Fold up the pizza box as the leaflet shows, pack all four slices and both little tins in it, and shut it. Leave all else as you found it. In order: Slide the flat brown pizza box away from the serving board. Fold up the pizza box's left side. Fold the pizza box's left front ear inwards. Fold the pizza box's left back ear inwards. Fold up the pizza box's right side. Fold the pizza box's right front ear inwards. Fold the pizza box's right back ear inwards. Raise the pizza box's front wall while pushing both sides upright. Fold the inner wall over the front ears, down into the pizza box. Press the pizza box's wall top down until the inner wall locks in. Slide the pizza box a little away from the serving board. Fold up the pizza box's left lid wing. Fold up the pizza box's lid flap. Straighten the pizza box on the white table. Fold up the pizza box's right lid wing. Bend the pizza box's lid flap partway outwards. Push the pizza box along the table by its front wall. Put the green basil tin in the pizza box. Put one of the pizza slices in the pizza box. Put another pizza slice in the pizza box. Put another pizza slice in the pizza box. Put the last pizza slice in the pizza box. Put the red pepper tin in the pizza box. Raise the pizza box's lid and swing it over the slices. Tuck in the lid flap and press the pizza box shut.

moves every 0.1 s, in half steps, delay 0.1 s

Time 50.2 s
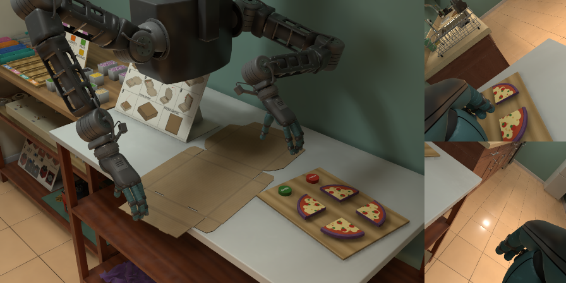C529 R446700529499600499569500427096t515488623i521606624m504606625r487607622e389580583 L549686583500600499431501572096t515512623i521394624m504394625r487393622e597646666

hold
R500496500 L500496500
R500488500e500488500 L500488500e500488500
R500476500e500476498 L500476500e500474500
R500464500e500464498 L500464500e500462500
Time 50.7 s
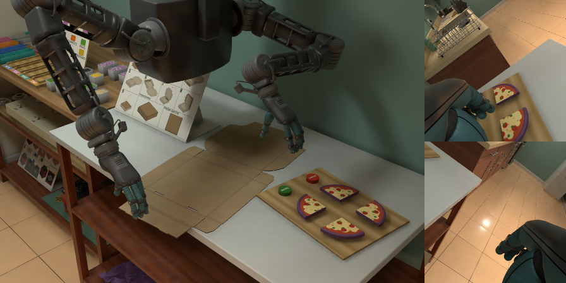C529 R446698529499600499569500427096t515488623i521606624m504606625r487607622e389579584 L549684583500600499431501572096t515512623i521394624m504394625r487393622e597645666

R500454500e500456502 L500454500e500458500
R500444500e502448506 L500444500e500452498
R500446500e502448504 L500448500e500452498
R500454500e500454500 L500454500e500454500
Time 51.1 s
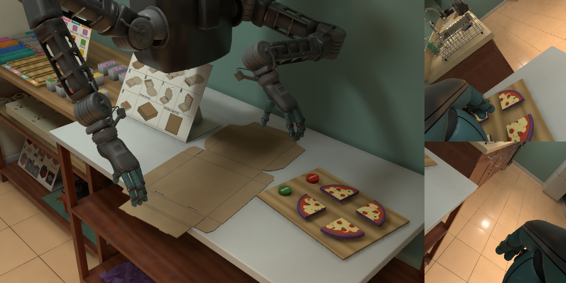C529 R446687529499600499569500427096t515488623i521606624m504606625r487607622e389570584 L549673583500600499431501572096t515512623i521394624m504394625r487393622e597636666

R500456500e500456500 L500456500e500456500
R500456500e500456500 L500454500e500456500
R500456500e500456500 L500456500e500456500
R500458500e500458498 L500458500e500456500
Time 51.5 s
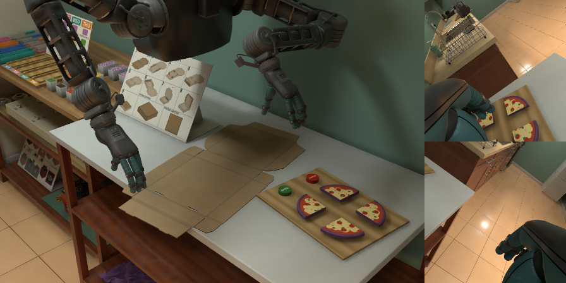C529 R446678529499600499569500427096t515488623i521606624m504606625r487607622e390560585 L549664583500600499431501572096t515512623i521394624m504394625r487393622e597626666

R500460500e500458498 L500458500e500456500
R500458500e500458500 L500456500e500456500
R500458500e500458500 L500458500e500458500
R500460500e500458500 L500460500e500460500
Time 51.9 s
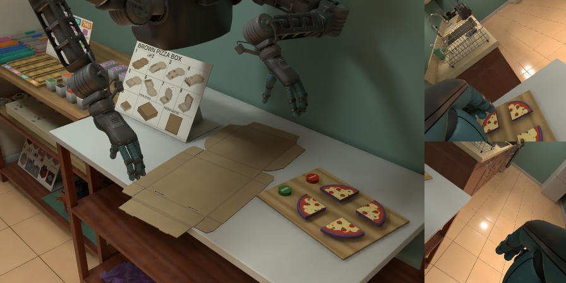C529 R446668529499600499569500427096t515488623i521606624m504606625r487607622e390551584 L549655583500600499431501572096t515512623i521394624m504394625r487393622e597617666

R500460500e500460500 L500460500e500460500
R500460500e500460500 L500460500e500460500
R500462500e498462498 L500464500e500460500
R500472500e496470492 L500472500e500464502
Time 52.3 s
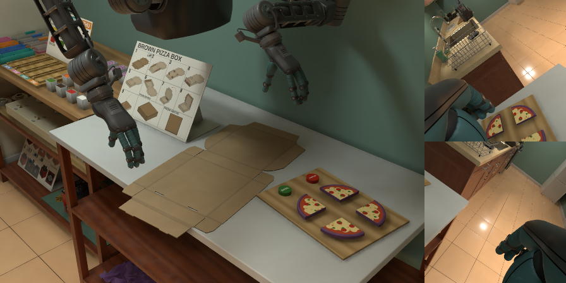C529 R446660529499600499569500427096t515488623i521606624m504606625r487607622e390542584 L549646583500600499431501572096t515512623i521394624m504394625r487393622e597608666

R500484500e496482494 L500484500e500478502
hold
hold
hold
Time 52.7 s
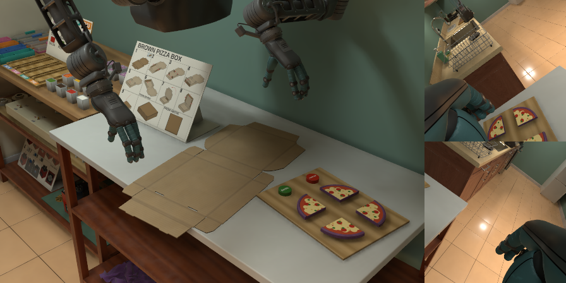C529 R446657529499600499569500427096t515488623i521606624m504606625r487607622e389538583 L549643583500600499431501572096t515512623i521394624m504394625r487393622e597603666

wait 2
B500500499
B501500494
B502500488
B503500480
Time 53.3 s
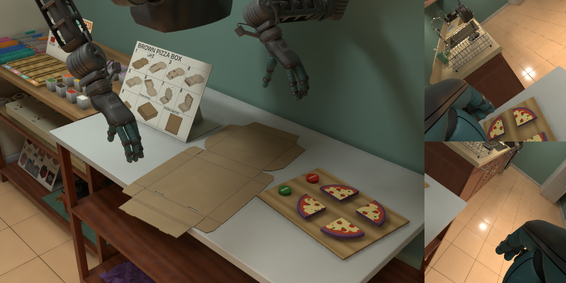C529 R445657529499600499568500427096t515488623i521606624m504606625r487607622e389538584 L548643583500600499432501573096t515512623i521394624m504394625r487393622e597603665

B504500473
B505500467
B507500461
B508501454
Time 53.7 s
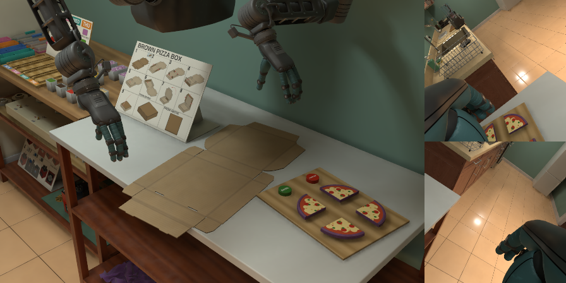C529 R435657531499600499563500422096t515488623i521606624m504606625r487607622e383538590 L542643577500600499437501578096t515512623i521394624m504394625r487393622e597603655

B509502448
B510501442
B511502437
B512503433
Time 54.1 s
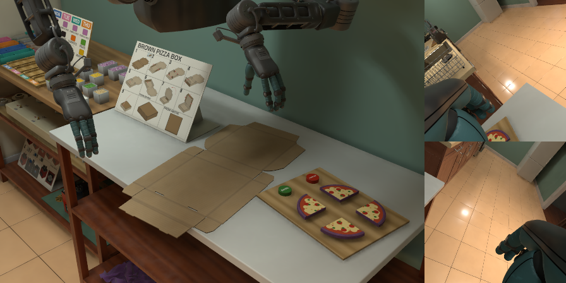C529 R417657537499600499550500414096t515488623i521606624m504606625r487607622e374538603 L530643566500600499450500586096t515512623i521394624m504394625r487393622e595603635

B513504429
B514505425
R500500500 B515506422
B515507419
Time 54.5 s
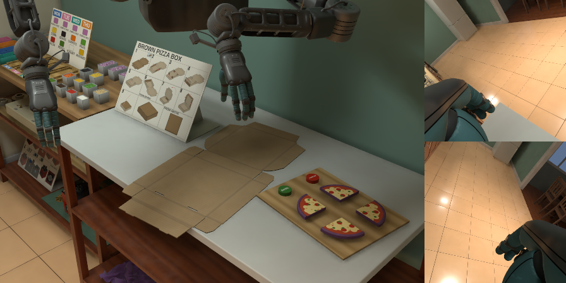C529 R394657549499600499531500405096t515488623i521606624m504606625r487607622e366538623 L510643555500600499469500595096t515512623i521394624m504394625r487393622e589603609

B515508417
B515509415
B514511414
B514512414
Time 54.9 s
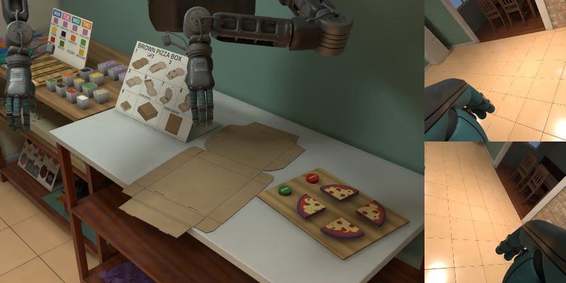C529 R372657571499600500507500400096t515488623i521606624m504606625r487607622e364538649 L487643547500600500493500600096t515512623i521394624m504394625r487393622e576603581

B513512414
B512513415
B511513417
B510513419
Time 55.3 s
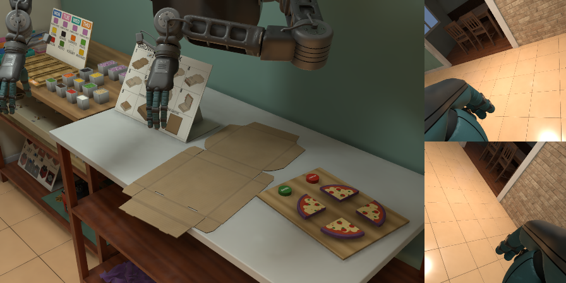C529 R359657599499600500481500402096t515488623i521606624m504606625r487607622e370538677 L463643547500600500519500598096t515512623i521394624m504394625r487393622e558603557

B508513421
B507513424
B506513428
B505512432
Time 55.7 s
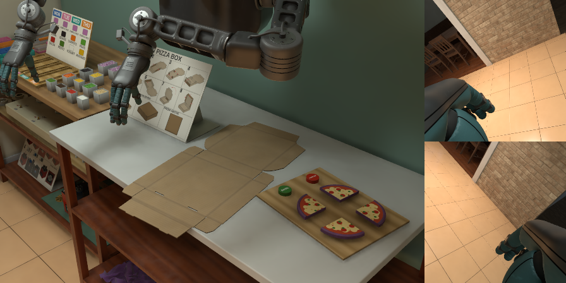C529 R354657628499600500459500409096t515488623i521606624m504606625r487607622e383538702 L443643554500600500541500591096t515512623i521394624m504394625r487393622e538603540

B504511436
B503510441
L500500500 B502509447
B501508453
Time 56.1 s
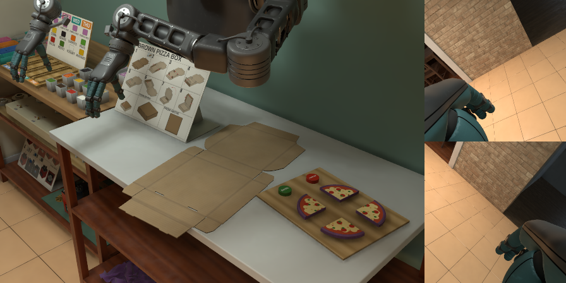C529 R355657654499600500442500419096t515488623i521606624m504606625r487607622e398538720 L429643563500600500558500582096t515512623i521394624m504394625r487393622e519603532

B501507459
B501505465
B500504472
B500503478
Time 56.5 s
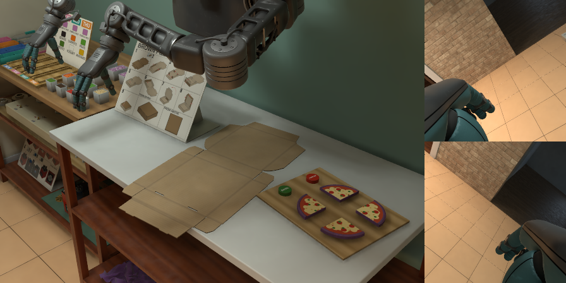C529 R359657670499600500432500426096t515488623i521606624m504606625r487607622e410538731 L421643571499600500568501574096t515512623i521394624m504394625r487393622e507603529

B501502485
B500501493
hold
hold
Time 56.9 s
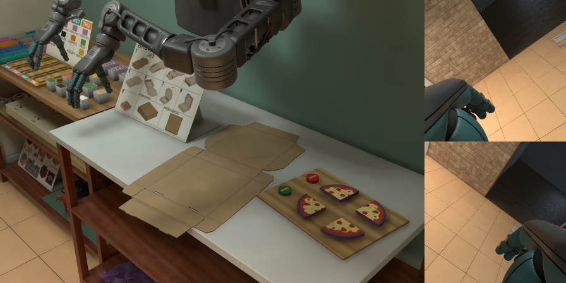C529 R361657677499600500429500430096t515488623i521606624m504606625r487607622e415538735 L418643575499600500571501570096t515512623i521394624m504394625r487393622e502603529

hold
hold
hold
hold
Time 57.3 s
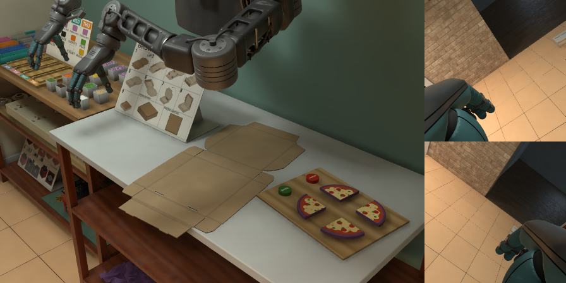C529 R361657677499600501429500430096t515488623i521606624m504606625r487607622e415538734 L418643575499600500571501570096t515512623i521394624m504394625r487393622e502603529

R498502498
R494504496500498502500
R490508492500496504500
R486512488500496506500
R484516486500496508500e486532514
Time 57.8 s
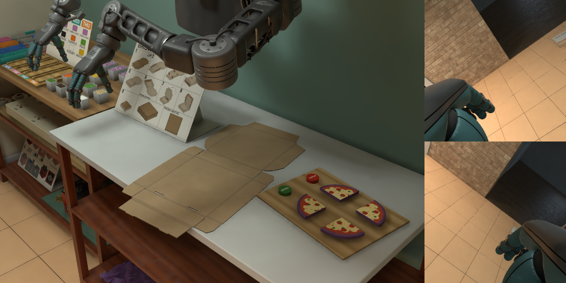C529 R360658676498600501430499429096t515488623i521606624m504606625r487607622e414539735 L418643575499600500571501570096t515512623i521394624m504394625r487393622e502603529

R480520484500496510500e486540518
R478524480500494510500e482546516
R476528478502494510500e478550512
R476530476504492510500e476556512
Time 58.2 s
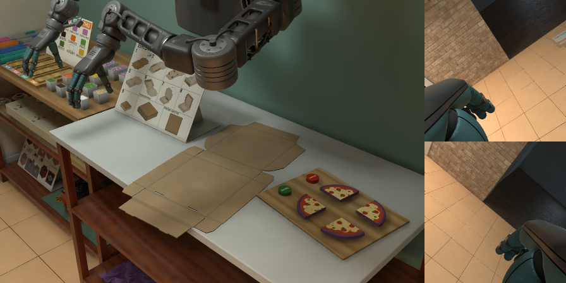C529 R356662673492600500433495426096t515488623i521606624m504606625r487607622e410547737 L418643575499600500571501570096t515512623i521394624m504394625r487393622e502603529

R478536474506492510500e476562512
R480542470506492510500e474568508
R482546468508490508500e474574504
R486550464510488506500e474578500
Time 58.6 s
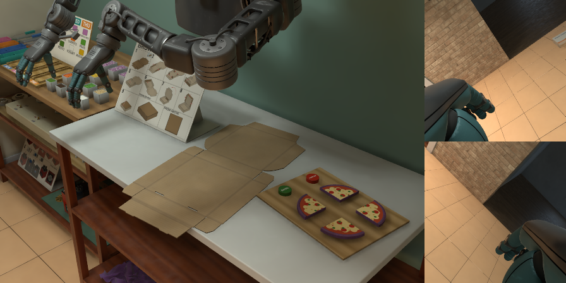C529 R351670667485599504437493422096t515488623i521606624m504606625r487607622e405560739 L418643575499600500571501570096t515512623i521394624m504394625r487393622e502603529

R492554460512488504500e474584494
R502558456514486500500e476588490
R510560450514482498500
R518562444514478496500
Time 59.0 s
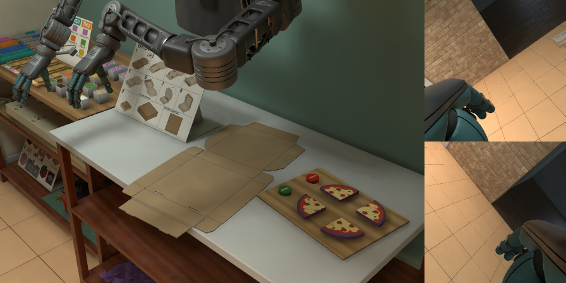C529 R349681659482598511445499417096t515488623i521606624m504606625r487607622e400577738 L418643575499600500571501570096t515512623i521394624m504394625r487393622e502603529

R526562440516476494500
R536560434514472490500
R546556428512466486500
R556552422510462486500
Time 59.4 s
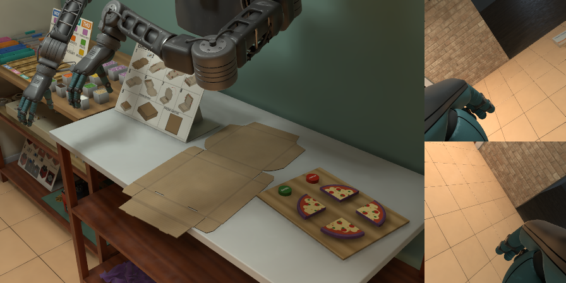C529 R355695647485597518460511409096t515488623i521606624m504606625r487607622e396597732 L418643575499600500571501570096t515512623i521394624m504394625r487393622e502603529

R564546418508460484500
R572540414504456482500e498578444
R578530412500454482500e504576442
R584522410496452482500e506570440
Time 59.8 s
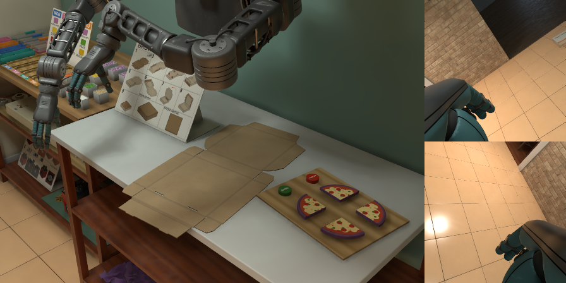C529 R368705629492598520491520402096t515488623i521606624m504606625r487607622e394614721 L418643575499600500571501570096t515512623i521394624m504394625r487393622e502603529

R586514410492450482500e506562438
R586504412488450482500e508556438
R586496416484452482500e512550440
R584490420482454484500e514544440
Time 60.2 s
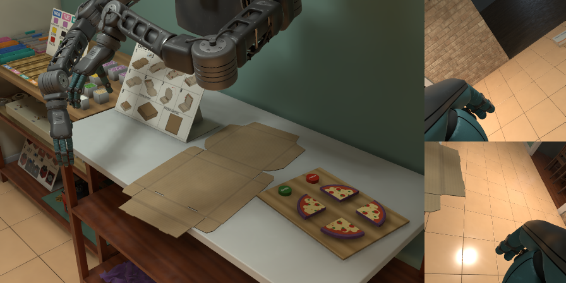C529 R387708610499599514528513405096t515488623i521606624m504606625r487607622e395628708 L418643575499600500571501570096t515512623i521394624m504394625r487393622e502603529

R580486424480456486500e514538442
R576482430480460486500e514534446
R570480440480464488500
R564476446480468488500
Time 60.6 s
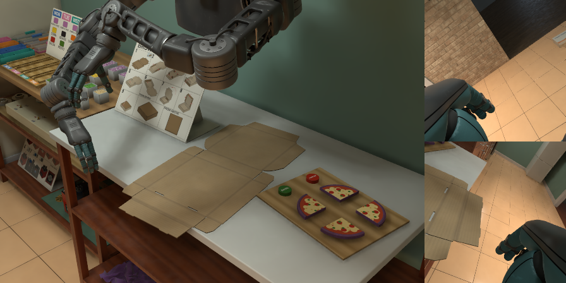C529 R405706593508600501558496419096t515488623i521606624m504606625r487607622e398637696 L418643575499600500571501570096t515512623i521394624m504394625r487393622e502603529

R556476452480472490500
R546480460482476492500
R538482470486482494500
R530484478488486494500
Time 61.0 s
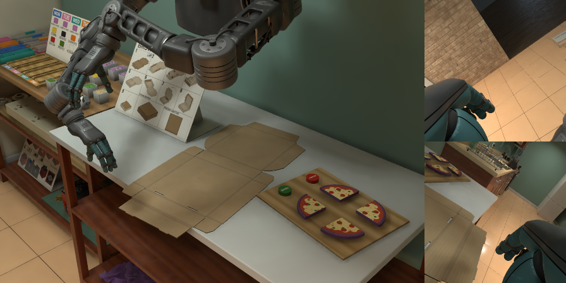C529 R418701582517598489573480435096t515488623i521606624m504606625r487607622e401641687 L418643575499600500571501570096t515512623i521394624m504394625r487393622e502603529

R520490484492490496500
R510496492496496498500
hold
hold
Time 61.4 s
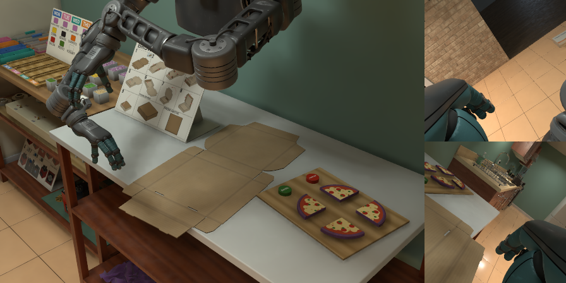C529 R423698578520597485577474442096t515488623i521606624m504606625r487607622e403642684 L418643575499600500571501570096t515512623i521394624m504394625r487393622e502603529

hold
R510522492t500502501i500498501m500498500r500498500 L524522484500516504500t500498501i500502501m500502500r500502500
R520546484t500512501i500488501m500488500r500488500 L548544468500532506500t500489501i500512501m500512500r500512500
R532556478t500511501m500488500r500488500 L564556460500538506500t500489501m500512500r500512500
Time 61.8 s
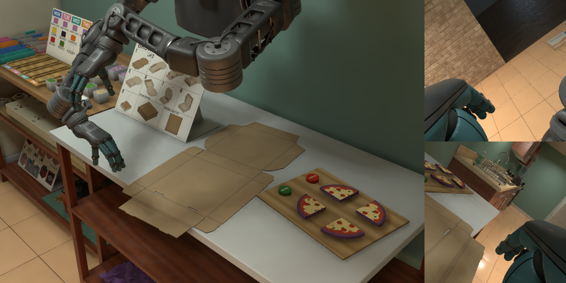C529 R424701577520597485577474442096t515489624i521604625m504605625r487605622e403643683 L421646573498600500576502565096t515511624i521396625m504395625r488395622e505604527

R528554480t500513500i500488500m500488500r500489500 L560554464500538508500t500487500i500512500m500512500r500512500
R522554482500500500500t500511500i500489500m500488500r500488500 L558556464500538508500t500488500i500511500m500512500r500512500e616502466
R522550482t500513500i500488500m500488500r500488500 L560556462500538508500t500487500i500512500m500512500r500512500e616494474
R516532488t500507500i500490500m500489500r500489500 L560558462500538508500t500493500i500510500m500511500r500511500
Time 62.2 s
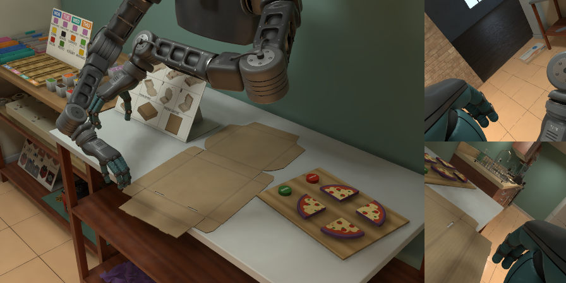C529 R430713573521597485577474442066t515506624i521587626m504588625r488588622e409647677 L434658565492600500591507541066t515494624i521413626m504412625r488412622e529607518

Rt500505500i500496500m500495500r500495500 L558562464500538508500t500495500i500504500m500505500r500505500
Rt500503500i500497500m500496500r500497500 L556564464502538508500t500496500i500503500m500504500r500503500
Rt499500500i500499500m500499500 L558566462502538508500t499500500i500501500m500501500
Rt500506500i500495500m500497500 L558572462500536508500t500494500i500505500m500503500
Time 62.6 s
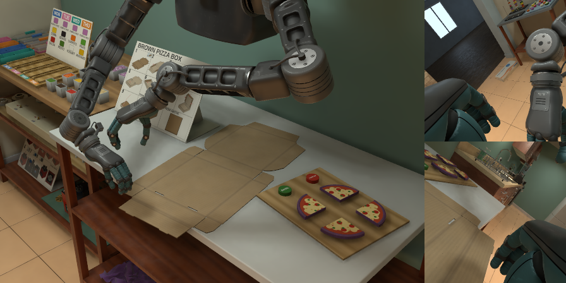C529 R431716572521597484577474442052t515513624i521580626m504580625r488580622e411649675 L446671557487599503598512513052t515487624i521420626m504420625r488420622e552606516

Rt500502500i500499500m500499500r500499500 L558574464500536508500t500501500i500501500m500501500
Rt501506500i500497500m500498500 L558576464500538506500t501493499i500504499m500502499e532472500
Rt500499500i500502500m500501500 L556576464500538506500t500501500i500498500m500499500
L548568466500534508500
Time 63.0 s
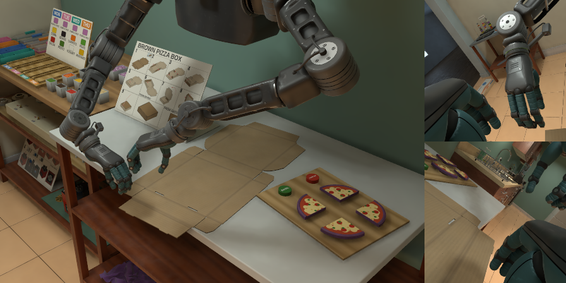C529 R431716572521597484577474442045t515517624i521577626m504578625r488579622e411649675 L459687550484598507598517486045t515483624i521424625m504422625r488420622e565602517

Rm500501500 L542560470500530508500
L544560468500530506500t500501500
L550568462500532506500e432472488
L558574462500536506500e450506496
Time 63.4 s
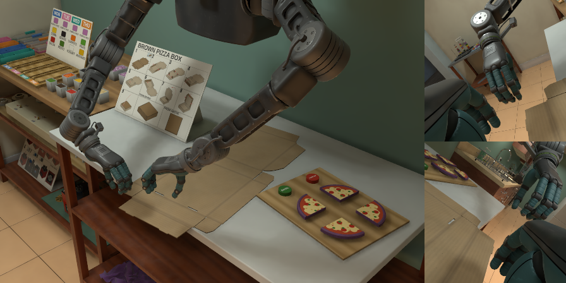C529 R431716572521597484577474442049t515515624i521579626m504579625r488579622e411649675 L468701543480597511590522464049t515485624i521421626m504421625r488420622e557592514

L562580468500540506500e464532502
L552566472500534504500e476540504
L528536484500518502500
hold
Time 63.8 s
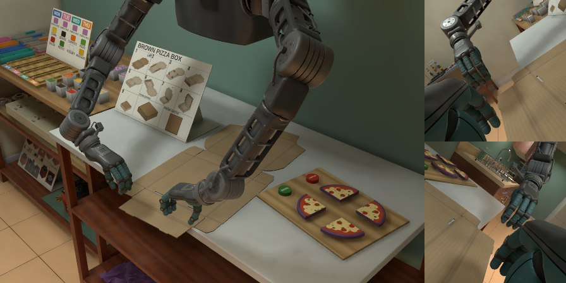C529 R431716572521597484577474442049t515515624i521579626m504579625r488579622e411649675 L479716536479597516578526442049t515485624i521421626m504421625r488420622e549597514

hold
hold
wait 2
L496500500
L488502500498496504500
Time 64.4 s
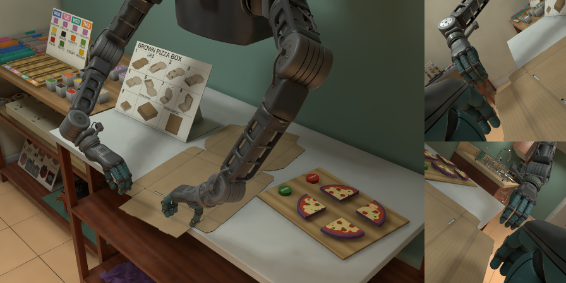C529 R431716572521597484577474442049t515515624i521579626m504579625r488579622e411649675 L480716536479597516577526442049t515485624i521421626m504421625r488420622e548598514

L478504500494494506500
L472506498492490508500
L462506494490488510500e510522506
L460508492488484510500e508524506
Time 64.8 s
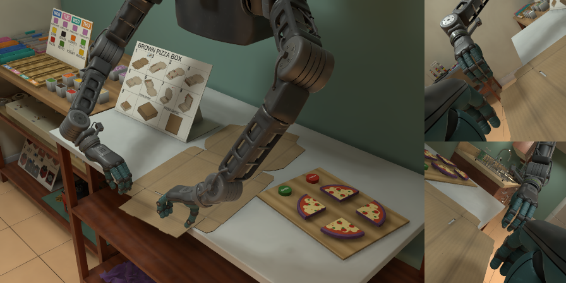C529 R431716572521597484577474442049t515515624i521579626m504579625r488579622e411649675 L475717535475596511579527444049t515485624i521421626m504421625r488420622e550600515

L458508490486482508500e512528508
L464510486484482504500e520532510
L470510484484480502500e524534512
L478512480486480498500
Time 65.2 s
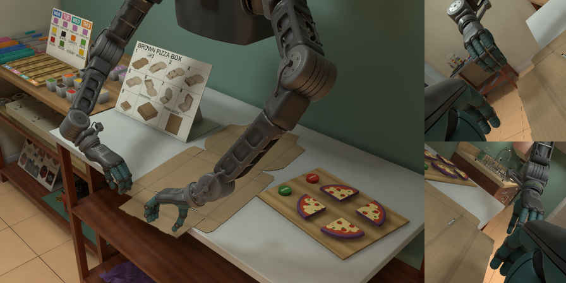C529 R431716572521597484577474442049t515515624i521579626m504579625r488579622e411649675 L467718533469595498584526452049t515485624i521421626m504421625r488420622e552606516

L488514480488482492500
L498514480490484488500
L510514484492488486500
L520512490496492484500e536530520
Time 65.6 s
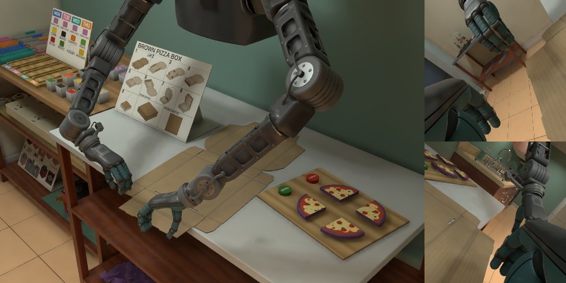C529 R431716572521597484577474442049t515515624i521579626m504579625r488579622e411649675 L464721528476596486591518462049t515485624i521421626m504421625r488420622e558614520

L526508494502496482500e540530524
L534506502508502482500e540528524
L534498506510506486500e538522522
L534490510512510490500e538518520
